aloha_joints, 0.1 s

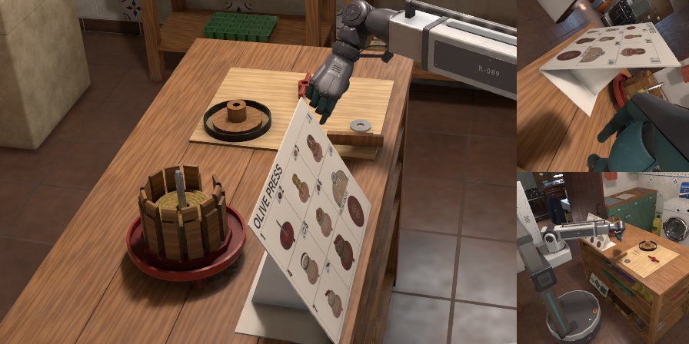R joints 31 88 74 41 -89 -118, 586 -178 137, 28 -3 -96, 16 99 1, 4, tips 15 31 122, 15 64 122, 6 36 86, -9 31 78, -19 32 70. Torso joints 712. Base. Camera 286 1400 1137, 23 -78 -58, -97 -25 -5
[0.538, 1.533, 0.074, 0.713, -1.554, -2.060, 0.05, 0.015, 0.031, 0.122, 0.015, 0.064, 0.122, 0.006, 0.036, 0.086, -0.009, 0.031, 0.078, -0.019, 0.032, 0.070, 0.712, 0.000, 0.000, 0.000]

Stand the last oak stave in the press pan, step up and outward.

[0.644, 1.500, 0.066, 0.694, -1.664, -2.283, 0.05, 0.015, 0.031, 0.122, 0.015, 0.064, 0.123, 0.006, 0.036, 0.086, -0.009, 0.031, 0.078, -0.018, 0.033, 0.071, 0.712, 0.000, 0.000, 0.000]
